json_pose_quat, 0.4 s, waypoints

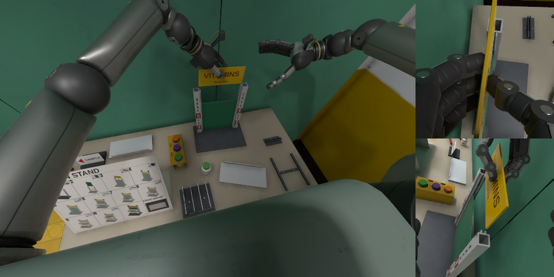R 600 -357 437, 22 91 -35, 88 -4 47, 126, tips 0 -76 145, 23 75 146, 0 74 146, -23 75 146. L 660 -202 394, 7 -65 -76, -100 -1 -9, 0, tips 0 8 144, 23 -7 146, 0 -7 146, -23 -6 145. Base. Camera 125 -20 785, 52 -12 -84, -23 -97 0
{"right": {"position": [0.600, -0.357, 0.437], "rotation": [0.225, -0.495, -0.655, -0.525], "gripper": 0.126, "thumb": [0.000, -0.076, 0.145], "index": [0.023, 0.075, 0.146], "middle": [0.000, 0.074, 0.146], "ring": [-0.023, 0.075, 0.146]}, "left": {"position": [0.660, -0.202, 0.394], "rotation": [0.214, 0.655, -0.671, 0.273], "gripper": 0.000, "thumb": [0.000, 0.008, 0.144], "index": [0.023, -0.007, 0.146], "middle": [0.000, -0.007, 0.146], "ring": [-0.023, -0.006, 0.145]}, "base": [0.000, 0.000, 0.000]}

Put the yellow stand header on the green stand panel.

{"right": {"position": [0.600, -0.356, 0.437], "index": [0.023, 0.074, 0.146], "ring": [-0.023, 0.074, 0.146]}, "left": {"position": [0.661, -0.205, 0.380], "rotation": [0.211, 0.654, -0.675, 0.268], "thumb": [0.000, -0.023, 0.124], "index": [0.023, 0.013, 0.135], "middle": [0.000, 0.014, 0.135], "ring": [-0.023, 0.014, 0.134]}}
